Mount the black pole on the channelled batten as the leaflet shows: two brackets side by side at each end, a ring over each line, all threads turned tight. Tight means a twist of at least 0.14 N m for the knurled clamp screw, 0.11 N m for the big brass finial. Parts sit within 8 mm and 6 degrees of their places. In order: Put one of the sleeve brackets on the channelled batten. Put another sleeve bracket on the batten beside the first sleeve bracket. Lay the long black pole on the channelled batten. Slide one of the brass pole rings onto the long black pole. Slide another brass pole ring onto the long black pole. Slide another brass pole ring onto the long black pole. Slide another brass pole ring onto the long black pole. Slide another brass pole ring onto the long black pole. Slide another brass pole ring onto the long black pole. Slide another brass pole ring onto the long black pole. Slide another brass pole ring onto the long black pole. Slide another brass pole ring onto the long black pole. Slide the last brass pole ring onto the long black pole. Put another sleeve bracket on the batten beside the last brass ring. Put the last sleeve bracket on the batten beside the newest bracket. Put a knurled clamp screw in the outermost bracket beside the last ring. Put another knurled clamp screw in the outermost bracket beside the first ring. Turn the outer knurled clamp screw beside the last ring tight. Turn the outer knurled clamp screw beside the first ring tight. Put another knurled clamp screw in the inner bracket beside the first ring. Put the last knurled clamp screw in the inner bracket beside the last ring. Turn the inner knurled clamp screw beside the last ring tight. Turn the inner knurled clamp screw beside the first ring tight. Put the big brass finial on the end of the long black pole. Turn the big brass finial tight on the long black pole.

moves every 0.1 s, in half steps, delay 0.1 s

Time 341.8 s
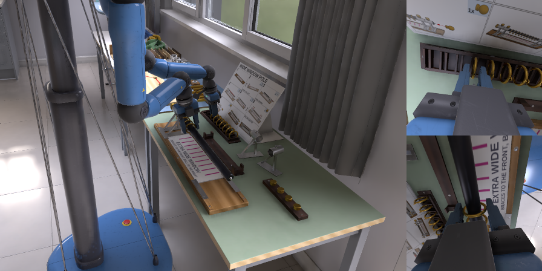C527 R490668589519598510410521461050e443611512 L518682663519598508538500407021e436604627

R500502500
hold
hold
hold
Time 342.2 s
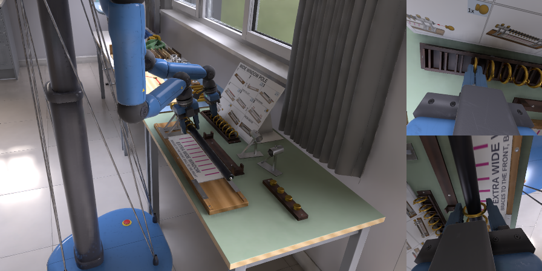C527 R490669589519598510411521460063e444611512 L518682663519598508538500407006e436604627

hold
R499494498 L497494499
R499472498503502501500 L494472496
R501452497508502503500 L486446492497500499500
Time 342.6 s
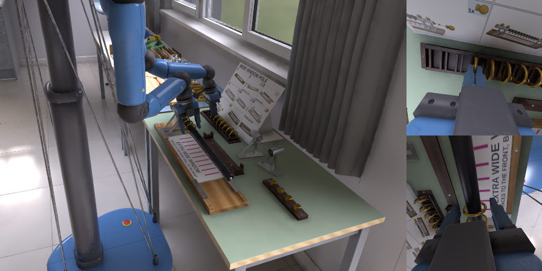C527 R490666589519598510410521461064e443611511 L518680662520598508538500407006e435605627

R506448493517500506500 L476422482492500495500
R512452487530500512500 L468410467485498489500
R517454483548502518500 L468414446473498485500
R523454481561502524500 L473424425460500481500
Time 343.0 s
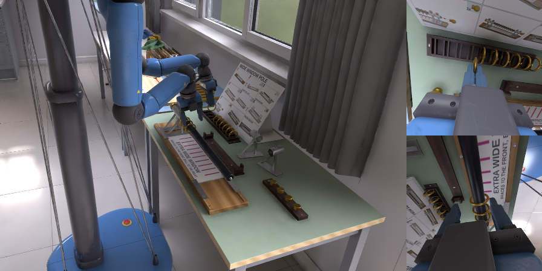C527 R492655587510594533408521467064e438611505 L512662655527596497538486409006e424608623

R526458479566502526500 L478438404450500476500
R528462478568502527500 L481448389441500474500
R530466478571502528500 L485456379434500474500
R532466477571502528500 L489460376432502473500
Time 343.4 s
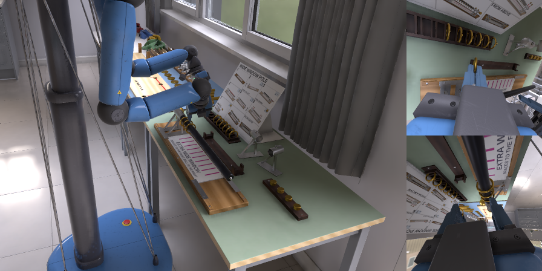C527 R498647582493566575404515477064e429610507 L508650632544580460532444423005e412611618

R532468477569500529500 L491464371429502472500
R531470475567498528500 L493468370429502472500
R529474474559498524500 L494472374430502475500
R524478478548498520500 L495474382433504477500
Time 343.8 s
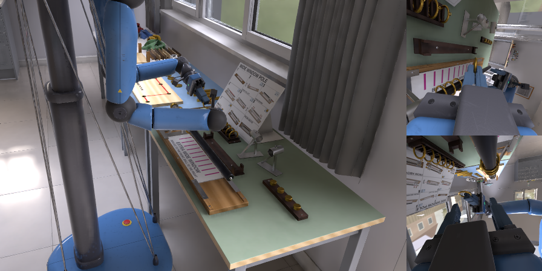C527 R505641576483520597402505482064e437611513 L506643604555540427515409461005e402611612

R517484483533498513500 L495478397443504479500
R511490489521500509500 L494482417454502481500
R505496496510500505500 L495486442465500488500
L496492463477500492500
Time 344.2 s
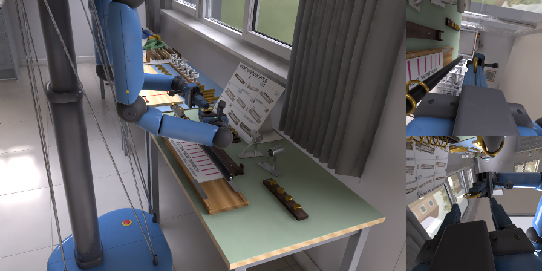C527 R508638573482501598402501482064e443611513 L505639586557505418502400495005e399611612

L498498479488500496500
R498500501500500500500
hold
hold
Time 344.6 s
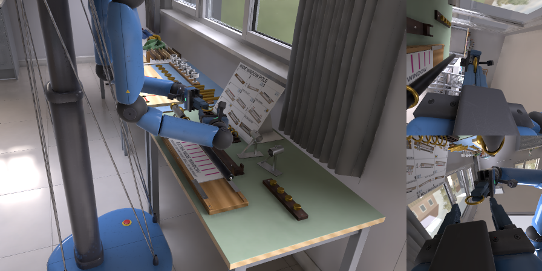C527 R508638573482500598402501482064e443611513 L505638583557500418500400500005e399611612

R495500521
R491500542501498502500
R490500547
R494500539500500500481
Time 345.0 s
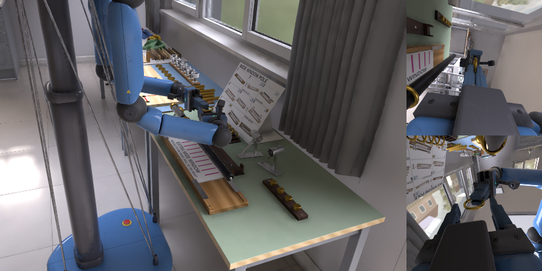C527 R506638581481500598402500481064e443611513 L505638583557500418500400500005e399611612

R496500523
hold
R500498500
hold
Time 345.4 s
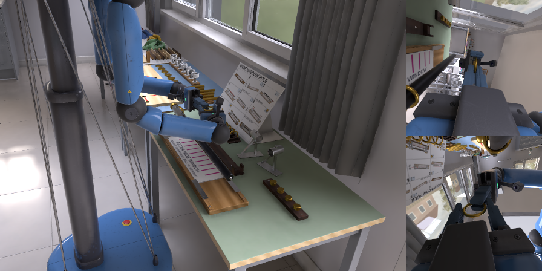C527 R506638584481500598402500481051e442611513 L505638583557500418500400500005e399611612

hold
R500500500500500500493 L500500500500500500516
R500500500500500500504
hold
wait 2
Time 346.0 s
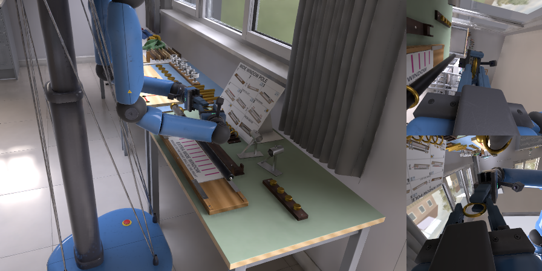C527 R506638584481500598402500481050e443611513 L505638583557500418500400500022e399611612

hold
R500500496 L497500503
R506500476498500501500 L489502521504500500500
R515500451493502498500 L482506543510500503500
R534502427484504491500 L493516554520500507500
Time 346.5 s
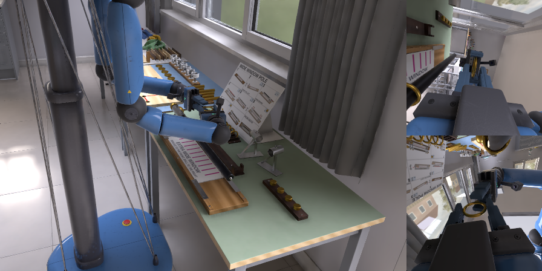C527 R507639580482501598402500482050e443611513 L503639586557502418500400498021e398611611

R550504412473504485500 L510526558534500515500
R559506404463504482500 L524540574549500522500
R565508402458504480500 L531552591561500526500
R564510400453504479500 L531556604568500527500
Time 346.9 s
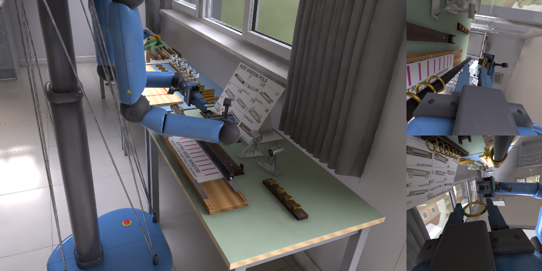C527 R517640561486524596402507484050e449611513 L506646601554533423513406469022e404611614

R561512397452504480500 L532554610574500529500
R558512396451502478500 L530552611574500529500
R557514392449502479500 L530552611574500529500
R556516389446502478500 L529548609571500528500
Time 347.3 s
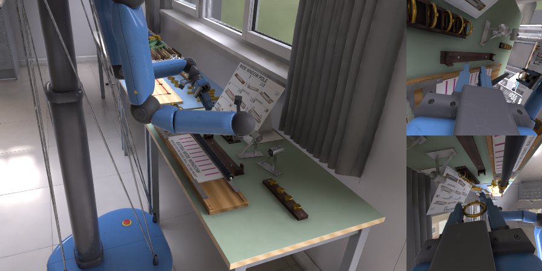C527 R531642538495558581403517482050e457610510 L512658625542578453530439426022e417610619

R553520387445500479500 L528542605567500528500
R549524387443500479500 L522534590558500523500
R544526387443500479500 L517526573548500518500
R528532395445500480500 L513518551533500513500
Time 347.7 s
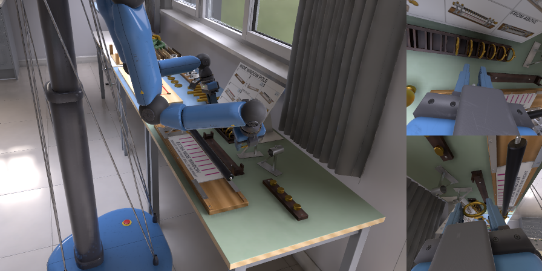C527 R542647514507585552406523474050e463609507 L518666647525597494538485409021e429607623

R513536407450498483500 L508512531523500508500
R492548424456498487500 L503506514512500504500
R471558441464498490500
R452562465474498493500
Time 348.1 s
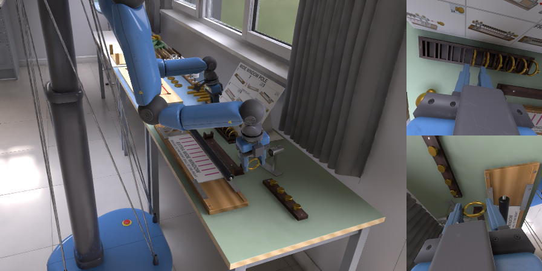C527 R543657495516596521409523466050e457611509 L519669653520598508538500408021e432606623

R443560486484500498500
R450548498491500499500
R464534501
R481516501498500501500 L500500500
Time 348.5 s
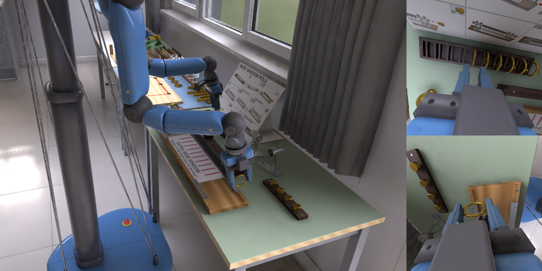C527 R532668492519598511410521463050e445611513 L519669653520598508538500408021e432606623

hold
R500500500
hold
R499500503
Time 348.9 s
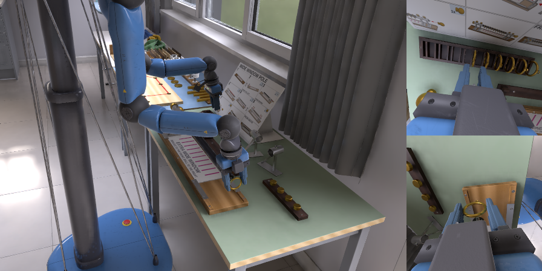C527 R531670492518598510410521463050e445611513 L519669653520598508538500408021e432606623

R493498516
R486498529499500498500
R481498540
R478498547
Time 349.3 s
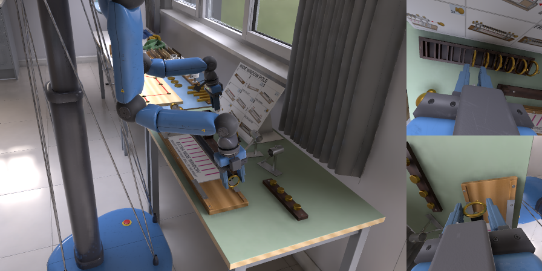C527 R528670498519598510410521463050e440611515 L519669653520598508538500408021e432606623

R474498561
R469498574
R463498587
R459498599
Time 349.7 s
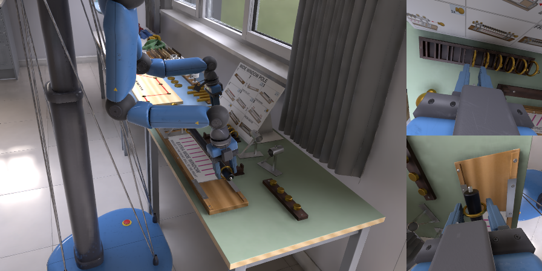C527 R521669513519598509410521463050e430610515 L519669653520598508538500408021e432606623

R457498605
R457498606
R457498605
R457496605
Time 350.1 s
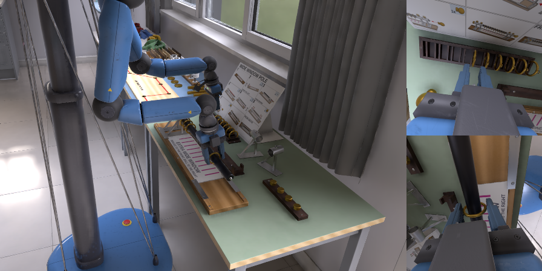C527 R512669536519598509410521462050e424609507 L519669653520598508538500408021e432606623

R457496606
R456498607 L500504500
R456498607 L503520501501500502500
R457498606 L506538504
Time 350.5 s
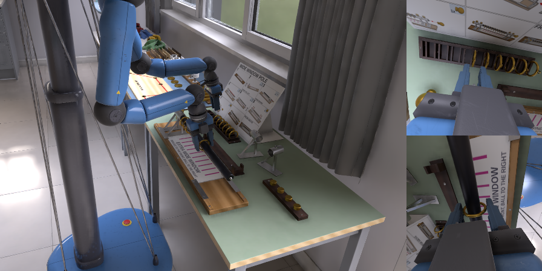C527 R502668559520598509410522462050e430609501 L519671653519598508538500408021e433606623

R460498601 L508544505
R464498591 L507544506
R472498571 L508538503
R480498548 L505532502
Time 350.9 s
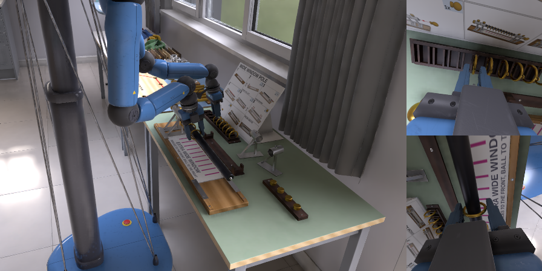C527 R494668578519598509410521462050e439611505 L521680654519598508538500408021e436604624

R490498523 L503516501
L500504500
hold
hold
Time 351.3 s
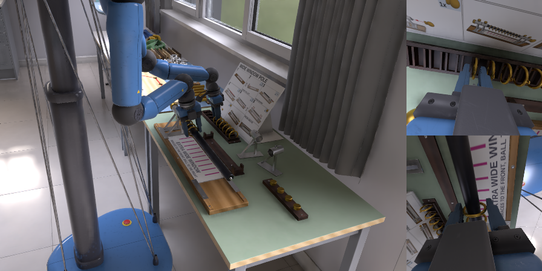C527 R492668581519598510410521463050e440611507 L522683654519598508538500408021e437604625

R503502501498498501500
R505504502498496501500
R503504501
R500502500500500500514 L500500500500500500478
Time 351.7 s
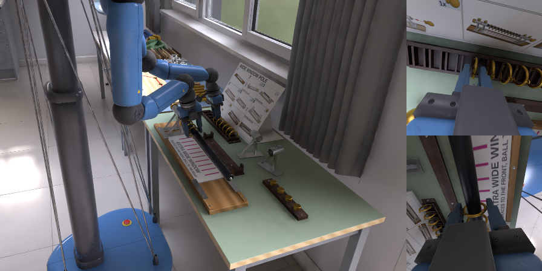C527 R493669581518598509410521461050e441611508 L522683654519598508538500408021e437604625

hold
hold
R500500500 L500498500
hold
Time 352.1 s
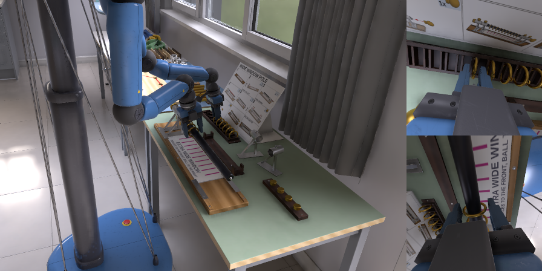C527 R493669581518598509410521461064e441611508 L522682654519598508538500408011e437604625

hold
hold
hold
R500496500
R500476500503500501500
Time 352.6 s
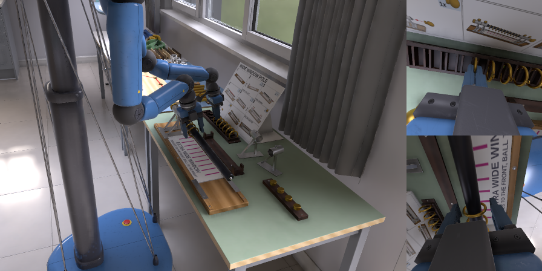C527 R493668581518598509410521461064e441611508 L522682654519598508538500408006e437604625

R502456499505500502500 L499496498
R503454497512500504500 L494474496
R507458497523502508500 L486446492497500499500
R511460496535502514500 L476422483492500497500
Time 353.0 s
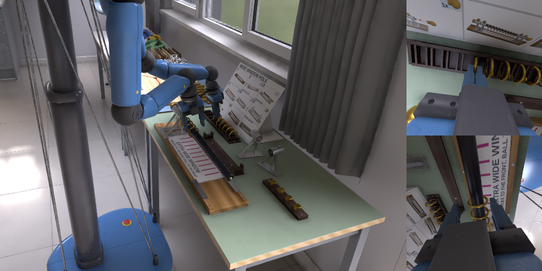C527 R494659581515597519409521464064e439611506 L520677654520598507538499408006e434605624

R515460494548502518500 L470408471484500493500
R518462491558502523500 L468410450472500487500
R521462492563502525500 L471420430459500484500
R523464493565502524500 L475434409447498480500
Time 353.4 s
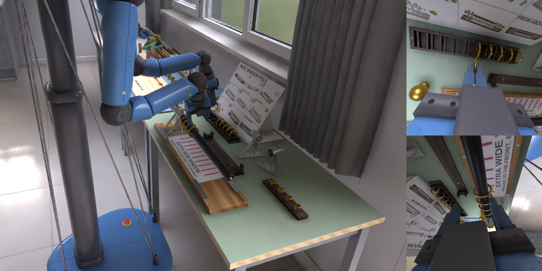C527 R498651579500582557405518473064e430610505 L514658643528595489537478410006e423609621

R523468493565502524500 L480444392439498474500
R522468491563500525500 L483454384432500473500
R524468489563500525500 L486460381429500472500
R523472487561500526500 L486464381428500470500
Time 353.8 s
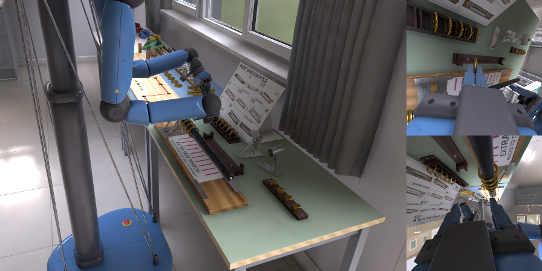C527 R503644577488545588402511481064e432611511 L510647619545572448529433432006e411611616

R520476486556498523500 L486466381428500470500
R516478487546498519500 L487472387432502473500
R513482491536498516500 L486476396435502476500
R510488494526498511500 L487480415445502479500
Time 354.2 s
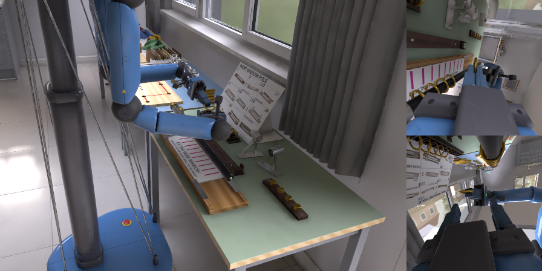C527 R507639574483509598402502483064e441611513 L507641594555528422511404473006e401611612

R507492495516498509500 L487486434454502481500
R503496497508498503500 L491490454467500487500
L493494471480500493500
R498500501500500500500 L496498484490500495500
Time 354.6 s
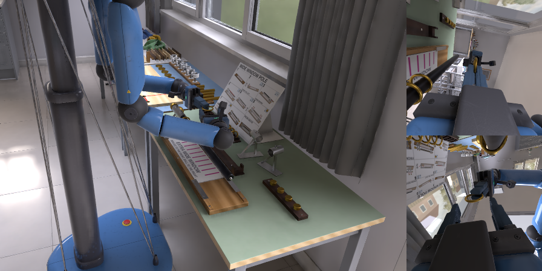C527 R508638574481500598402500481064e444611513 L505638584556502417501400498006e399611612

hold
R500500500
hold
R499500503
R493500522
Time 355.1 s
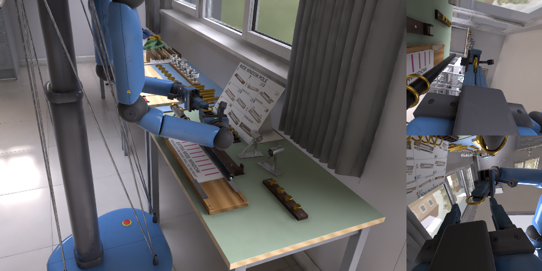C527 R508638574482500598402500482064e443611513 L505639583556500417500400500006e399611612

R488500541500502500500
R488500546
R491500538500500500481
R495500521
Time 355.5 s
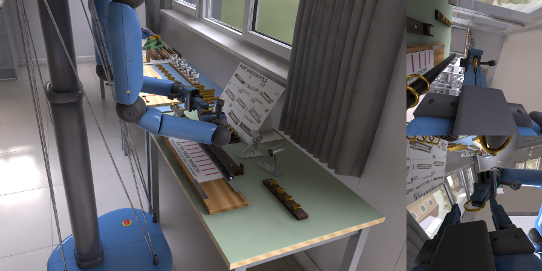C527 R506638582482500598402500482064e442611513 L505638583556500417500400500006e399611612

hold
R500500500
hold
hold
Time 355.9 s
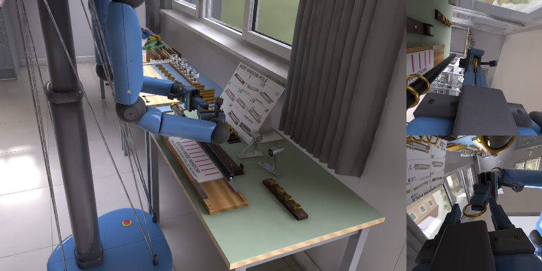C527 R506639583482500598402500482051e442611513 L505639583556500417500400500006e399611612

hold
hold
R500500500500500500493 L500498500500500500516
R500500500500500500504
hold
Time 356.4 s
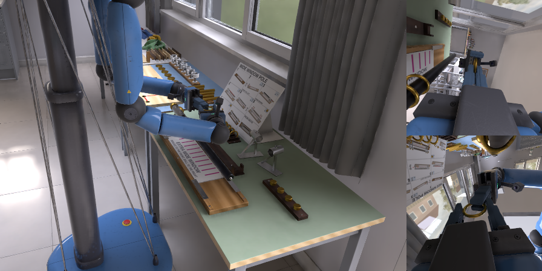C527 R506639584482500598402500482050e442611513 L505638583556500417500400500014e399611612

hold
R500500496 L497500503
R506500472 L489504521503500503500
R517500444497502497500 L484508541508500505500
